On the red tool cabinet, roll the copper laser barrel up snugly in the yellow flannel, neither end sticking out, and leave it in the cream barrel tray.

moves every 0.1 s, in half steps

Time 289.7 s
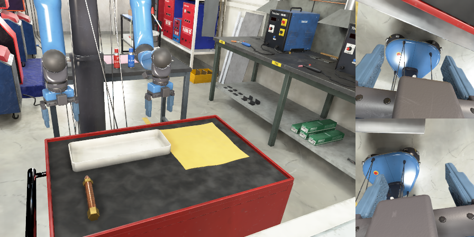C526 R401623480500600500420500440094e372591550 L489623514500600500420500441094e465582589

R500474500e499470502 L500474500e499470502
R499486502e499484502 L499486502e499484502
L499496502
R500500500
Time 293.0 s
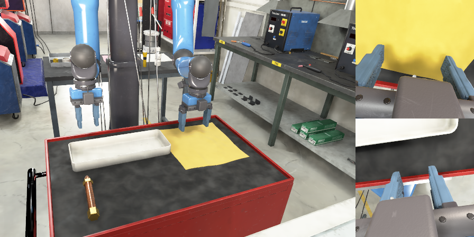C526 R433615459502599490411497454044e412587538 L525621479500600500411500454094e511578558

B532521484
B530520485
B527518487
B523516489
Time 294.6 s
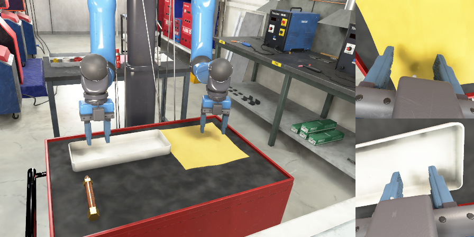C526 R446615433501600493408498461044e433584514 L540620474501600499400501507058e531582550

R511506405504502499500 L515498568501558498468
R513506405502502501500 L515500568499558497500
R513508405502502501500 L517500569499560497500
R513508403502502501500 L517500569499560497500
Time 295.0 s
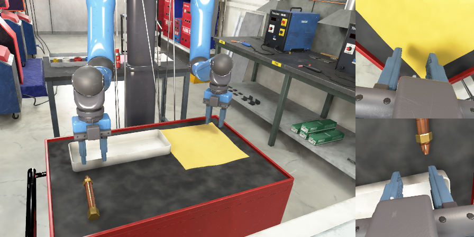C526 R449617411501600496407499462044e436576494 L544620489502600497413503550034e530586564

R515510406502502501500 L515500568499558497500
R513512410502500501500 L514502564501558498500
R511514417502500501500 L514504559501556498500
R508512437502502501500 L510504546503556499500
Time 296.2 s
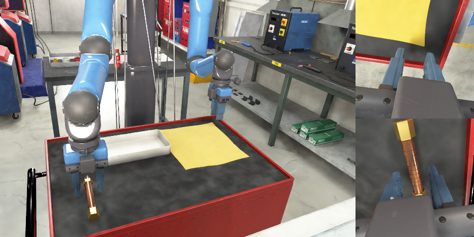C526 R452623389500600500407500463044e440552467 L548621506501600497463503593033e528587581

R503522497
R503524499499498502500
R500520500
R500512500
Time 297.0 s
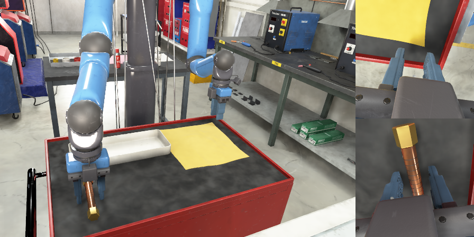C526 R452628388498600499407498462044e441550465 L548621506501600497463503593033e528587581

R500500500500500500460
hold
R499498502500500500460
hold
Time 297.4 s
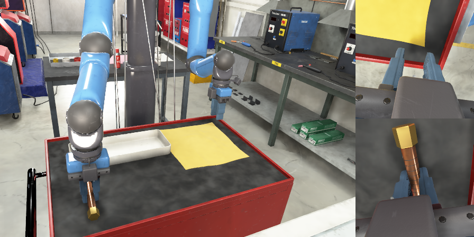C526 R452628388498600499407498462017e441550465 L548621506501600497463503593033e528587581

hold
R500500500
hold
hold
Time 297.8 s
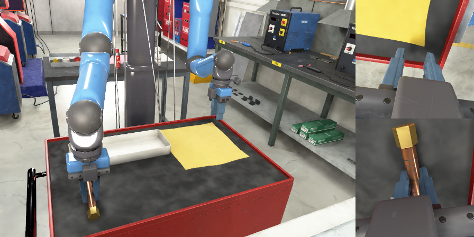C526 R452628388498600499407498462017e441550465 L548621506501600497463503593033e528587581

R506486506500484500500
R515470518500470500500
R534456537500466500500
R549450556500466500500
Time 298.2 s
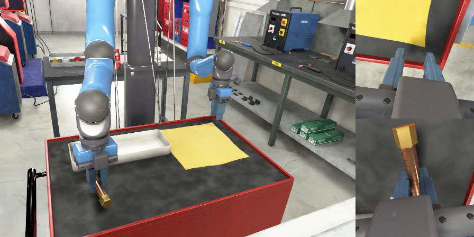C526 R458621394499600499417498444017e442557471 L548621505501600497463503593033e528588581

R559456568500466500500
R564468574502466501500
R564476574503466499500
R564482572503466499500
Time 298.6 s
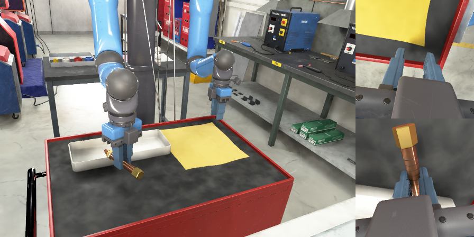C526 R471614409499600499435499424017e446568484 L548621506501600497463503593033e528587581

R564486572502468501500
R566488573502468501500
R568490575502466501500
R568492575501466498500
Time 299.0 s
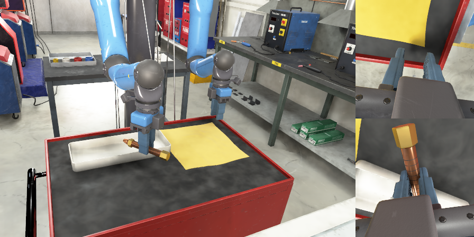C526 R486612425499600499456499410017e451573494 L548621506501600497463503593033e528587581

R566496575501466498500
R566498575502466501500
R566502573502466501500
R566504573501466498500
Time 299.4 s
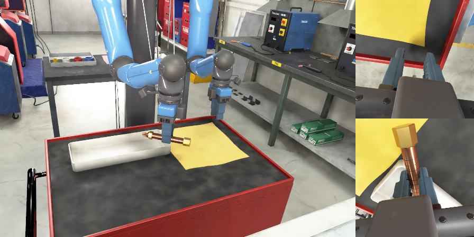C526 R501612442499600499481499402017e455576502 L548621506501600497463503593033e528587581

R564506574501466498500
R564508574500466500500
R564512574502468501500
R564518572503468499500
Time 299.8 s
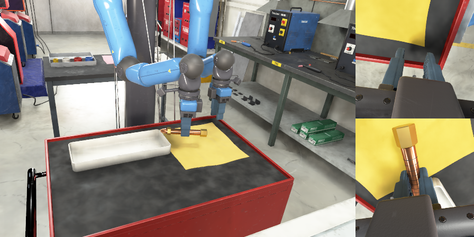C526 R515615458499600500506500400017e459578510 L548621506501600497463503593033e528587581

R563524570501466498500
R558530566500466500500
R543528548500466500500
R527522528501468498500
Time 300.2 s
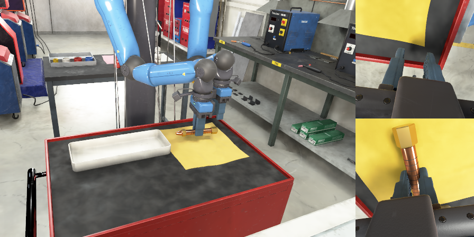C526 R527622470499600500532500405017e462578515 L548621506501600497463503593033e528587581

R511512512501482498500
hold
hold
hold
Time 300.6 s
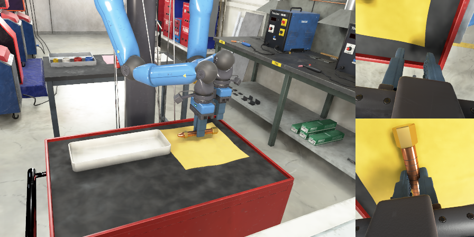C526 R527623471500600500537500407017e462578515 L548621506501600497463503593033e528587581

R501512503500498500500
R501524503
R500522500
R500514500500500500517
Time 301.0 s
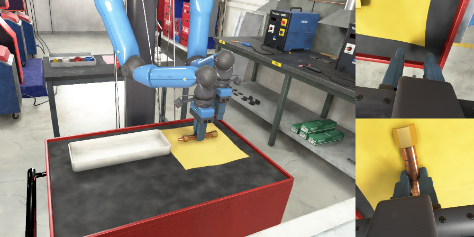C526 R528627471500600500538500407017e462578516 L548621506501600497463503593033e528587581

hold
hold
hold
hold
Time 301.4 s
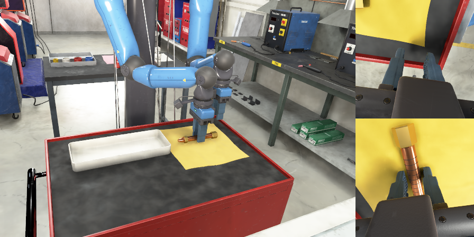C526 R528627471500600500538500407034e462578516 L548621506501600497463503593033e528587581

hold
hold
R498502499
hold
R500500500
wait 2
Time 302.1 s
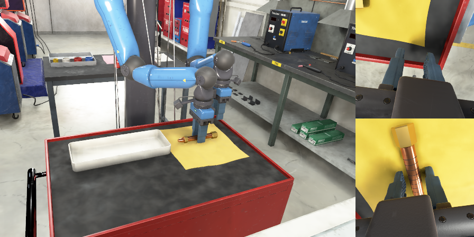C526 R528628471500600500538500407034e462578516 L548621506501600497463503593033e528587581

hold
R497482501 L496500499
R492464504 L492502497
R478444509499500497500 L487504496
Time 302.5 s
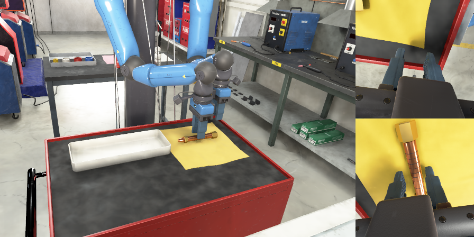C526 R526622472500600500538500407034e462578516 L547621505501600497463503593033e528587581

R463434517497500495500 L483504494502500501500
R445444526493500489500 L481504494
R432464532490500486500 L479506493502500501500
R423492535492500491500 L479506493502500501500
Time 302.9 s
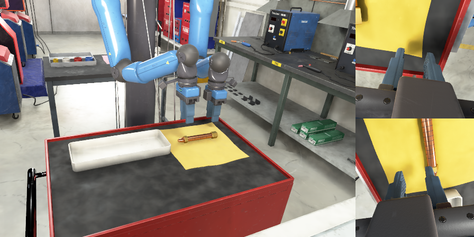C526 R514612478509599494537491408034e451583523 L543623504500600498463502593033e528587580

R420516537498500499500 L482504492
R428540533506500508500 L484506492502500501500
R442554527510500514500 L484506492
R465548518511500512500 L490504492502498501500
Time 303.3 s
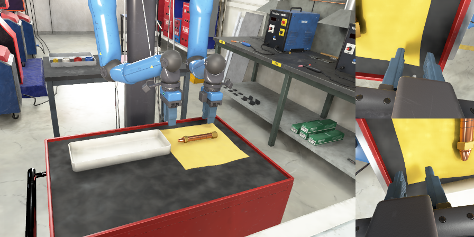C526 R500621484503600498538497407034e438587531 L539624502500600499462501593033e528587579

R482532509506500508500 L495500496
R492514504503500505500 L496500499
hold
hold
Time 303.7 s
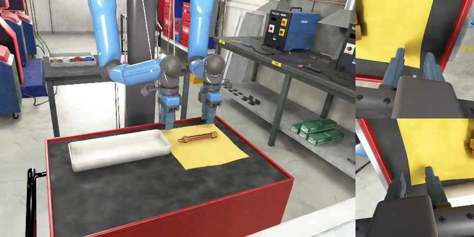C526 R498624485500600500538500407034e437587532 L538624502500600500462500592033e528587578

R500500500
R500502500 L500502500
R500516500 L501514503
R499528502 L501526504
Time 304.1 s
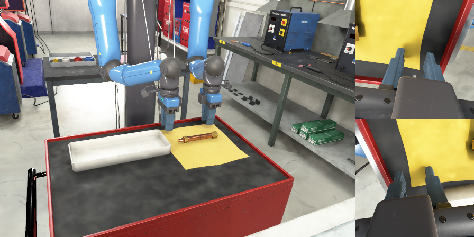C526 R498626485500600500538500407034e437587532 L538626502500600500462500592033e528587579

R499526502 L499524502
R499516502 L499516502
hold
L499506502
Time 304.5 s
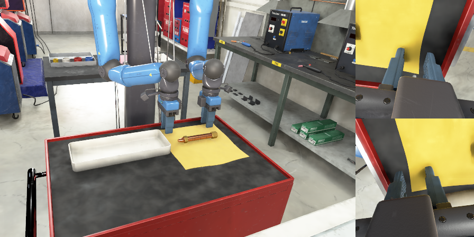C526 R498628485500600500538500407034e436587533 L538628502500600499462501592033e528587580

R500506500502500501466 L500506500502500501466
hold
hold
hold
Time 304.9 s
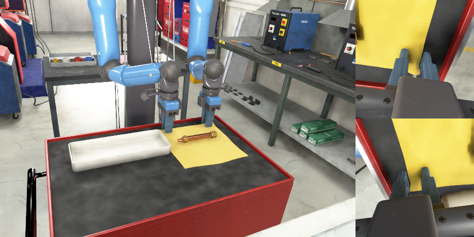C526 R498628485501600500538499407016e436587533 L538628502500600499462501592015e528587580

hold
hold
hold
hold
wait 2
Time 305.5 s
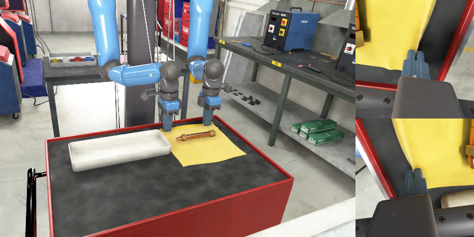C526 R498628485501600500538500407002e436587533 L538628502500600499462501592002e528587580

R499494496 L503494499
R504480489 L506480489
R512460470497500497500 L515460469496500499500
R520450452495500496500 L521448450490500499500
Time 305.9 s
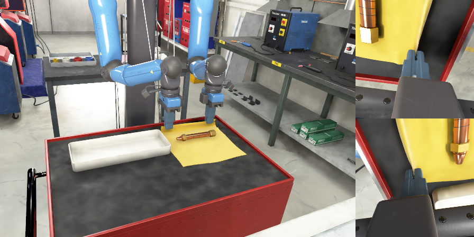C526 R500622481502600499538498407002e439587530 L540622497500600497462503592002e529587576

R527456439495500496500 L525456437490500499500
R529470432 L530470430
R530488428501500503500 L531488426503500499500
R530504428504500506500 L530504428506500500500
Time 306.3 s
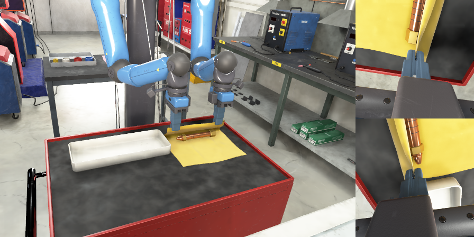C526 R506618466501600499538499407002e449584520 L546617482501600496462504592002e532585561

R526526435 L528526436508500503500
R522540448 L523540449506500502500
R512536470500500500500 L512536470
R504526489500500500514 L504526489498502499514
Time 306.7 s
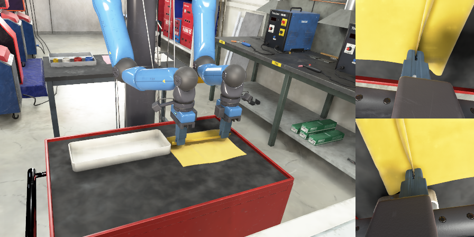C526 R510625456500600501538501407002e455580512 L551625472499600500462499592002e535581549

R501514498 L501514498
hold
hold
hold
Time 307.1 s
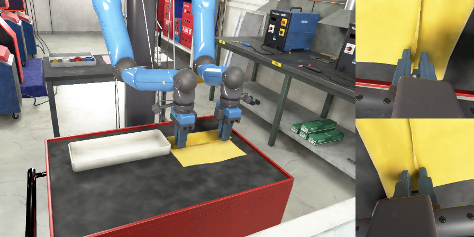C526 R510626456500600500538500407016e455580512 L551626472500600499462500593016e535581549

L500500500
hold
hold
R501484496 L502484494
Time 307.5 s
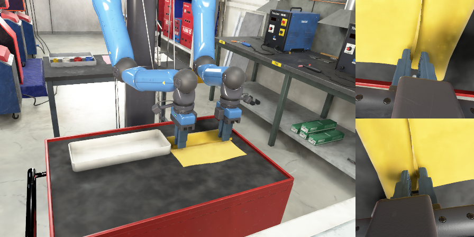C526 R510626456500600500538500407016e455580512 L551626472500600500462500593016e535581549

R506470483500500500518 L508470484500500500518
R519470456 L519468456
R530478430 L529478432
R534496417 L534496418
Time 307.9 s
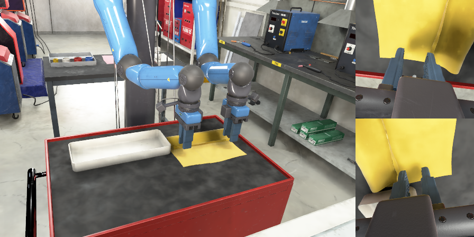C526 R515620444500600500538500407030e461575504 L555620461500600499462500593034e537577540

R532512422 L532514422
R522518446 L522518446
R514514471 L511514472
R505506491 L503508492
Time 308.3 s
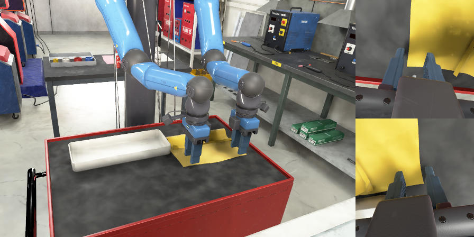C526 R520624433500600501538501407034e467567494 L560624450499600500462500593034e541570528

L499500502
hold
L500500500
hold
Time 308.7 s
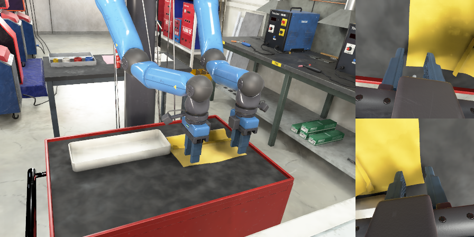C526 R519624434500600500538500407034e467566494 L560624451500600499462500593034e541569528

hold
R500502500 L501500498
R500500500
L500498500
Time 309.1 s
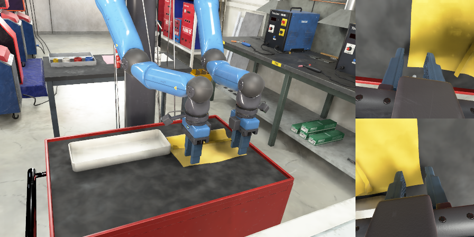C526 R520624434500600500538500407034e467566494 L560624450500600500462500593034e541569528

hold
R500500500
hold
R501508498 L500508500
R501522498 L498522499
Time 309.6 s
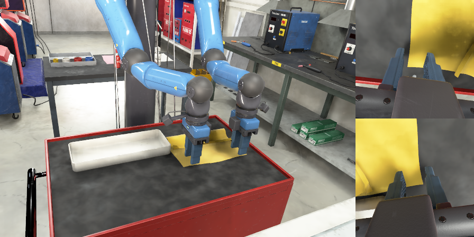C526 R520625433500600500538500407034e467566494 L560624450500600499462500593034e541569528

R500526500 L498528499
R500520500 L500520500
R500510500 L500510500
L500506500
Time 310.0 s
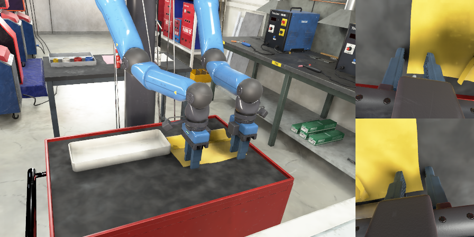C526 R520628433500600500538500407034e468566493 L560628450500600499462500593034e541569528

hold
hold
R500506500500500500466 L500506500500500500466
hold
hold
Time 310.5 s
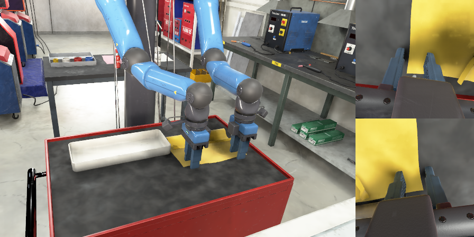C526 R520628433500600500538500407033e468566493 L560628450500600500462500593034e541569528

hold
hold
hold
hold
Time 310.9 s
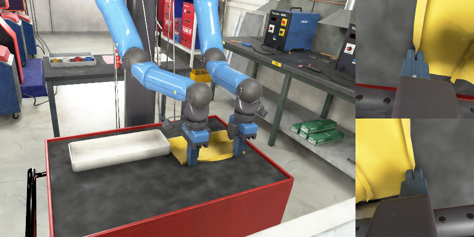C526 R520628434500600500538500407002e468566493 L559628450500600500462500593002e541569528

hold
hold
hold
R497492503 L499492504
R494474513 L496476511
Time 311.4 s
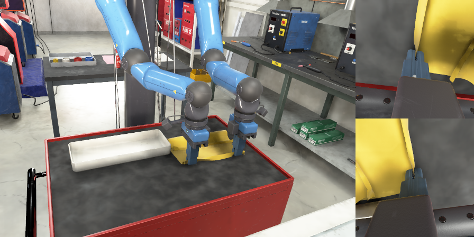C526 R519627434500600500538500407002e467566494 L559627451500600499462501593002e541569528

R488450530 L489452528
R479434550 L482434549
R471440568 L473438567
R466456582 L468456578500500500500
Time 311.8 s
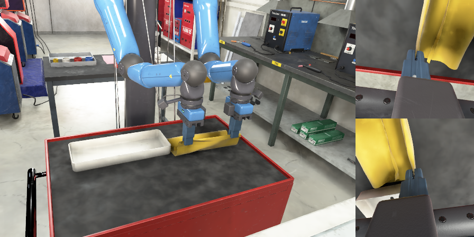C526 R515615446501600500538499407002e462573502 L555615462500600499462501593002e538575536

R465478585499502497500 L466480582494500498500
R467498586496502494500 L466498582491502497500
R465516585497500497500 L466514583
R466528583 L466526583
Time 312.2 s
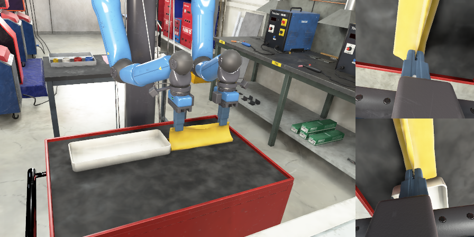C526 R507615465503600497537496407002e452582516 L548615480501600494463506593002e533583555

R467536580505500504500 L469536580506500502500
R470540572506500506500 L472542571509500503500
R478534552504502506500 L481534551509500503500
R488522530503502503514 L488522530506500502514
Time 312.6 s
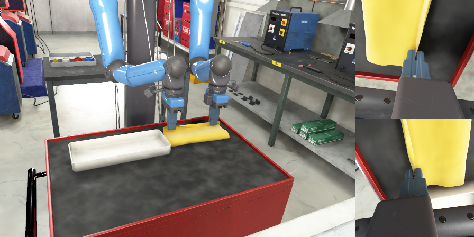C526 R502623478500600500536500407002e443586527 L542623493500600499463501593002e530587569

R494510511502500501500 L496510513
R499504502 L499504504
R500500500
hold
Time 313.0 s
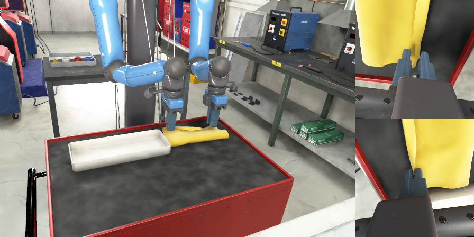C526 R502624479500600500537500407002e442586528 L542624494500600499463500593016e530587571

hold
hold
hold
hold
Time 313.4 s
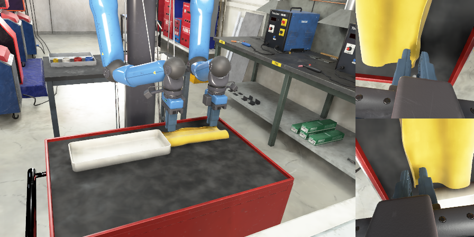C526 R501624479500600500537500407016e442586528 L542624494500600499463500593016e530587571

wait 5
R499498502 L499498502
hold
hold
hold
R509486497492502497500 L505490504498500499500
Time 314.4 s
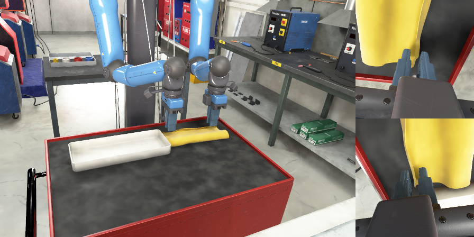C526 R501623479500600500537500407016e442586528 L542623495500600499463500593016e530587571

R526474492487504496522 L510480508494500498500
R553470486485504495500 L523476518492500497500
R578474482485504495500 L536478531491500497522
R589484481485506495500 L545482536492498497500
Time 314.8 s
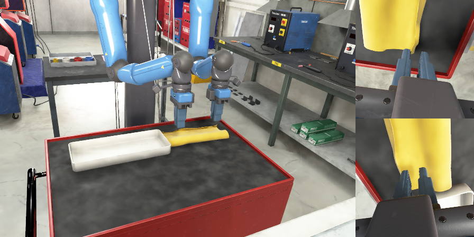C526 R512618476503599489534489406020e448585525 L547619498501600494463506593016e529587575

R587496481485506493500 L543490535497498497500
R565504484485504493500 L532496525
R535506489485504493500 L518498515
R515504494 L506498506
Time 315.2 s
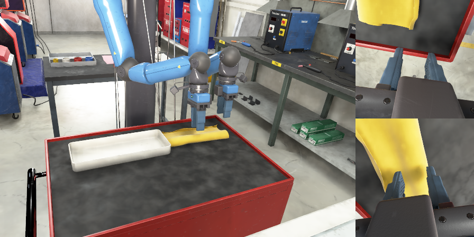C526 R527618473507597478529477407038e455582523 L554617504502600492462508592038e528587579

hold
hold
hold
hold
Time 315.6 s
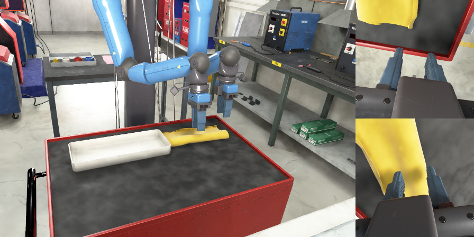C526 R527618472508597477529476407038e455582523 L554617504503600492462508592038e528587579

hold
hold
L500500500
hold
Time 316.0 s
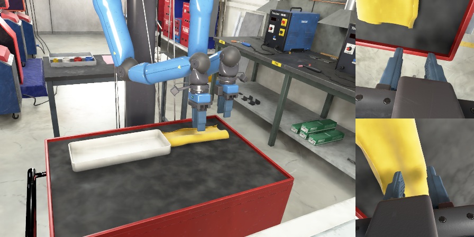C526 R527618472508597477529476407038e455582523 L554617504503600492462508592038e528587579

hold
hold
R503512492500498500500
R504526487500494500500
